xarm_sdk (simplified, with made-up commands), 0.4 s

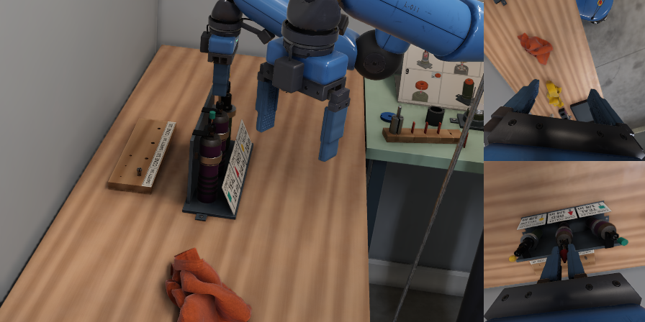R 263 -572 215, 0 0 -100, 83 56 0, 17. L 626 -121 415, 0 0 -100, 0 100 0, 94. Base. Camera 1371 385 881, -68 -54 -50, -66 75 8
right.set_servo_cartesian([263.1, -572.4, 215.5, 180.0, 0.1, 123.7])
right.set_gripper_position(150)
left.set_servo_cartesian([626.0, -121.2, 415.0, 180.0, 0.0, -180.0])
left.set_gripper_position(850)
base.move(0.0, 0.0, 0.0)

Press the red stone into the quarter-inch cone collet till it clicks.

right.set_servo_cartesian([261.9, -571.1, 207.8, 180.0, 0.1, 123.7])
right.set_gripper_position(0)
left.set_servo_cartesian([626.1, -121.3, 415.0, 180.0, 0.0, -180.0])
base.move(0.0, 0.1, 0.0)
